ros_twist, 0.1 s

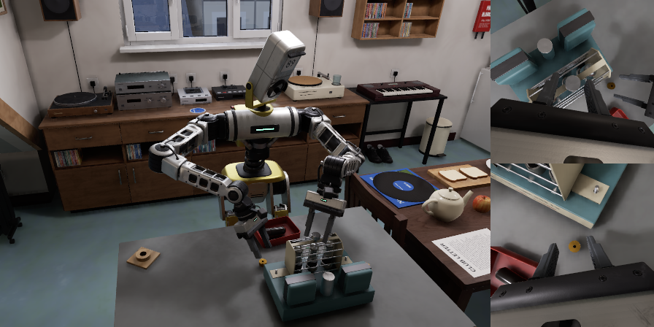R 537 -112 67, 37 34 -86, 67 -74 0, 50. L 631 21 178, 37 -33 -87, -68 -74 0, 45. Base. Camera 1403 -371 856, -86 20 -47, 21 98 1

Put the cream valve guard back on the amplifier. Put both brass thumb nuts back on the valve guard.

right_twist: {linear: {x: 0.000, y: 0.000, z: 0.000}, angular: {x: 0.00, y: 0.00, z: 0.00}}
right_gripper: {position: 0.050}
left_twist: {linear: {x: -0.004, y: 0.002, z: 0.045}, angular: {x: 0.00, y: 0.00, z: 0.00}}
left_gripper: {position: 0.045}
cmd_vel: {linear: {x: 0.000, y: 0.000}, angular: {z: 0.00}}
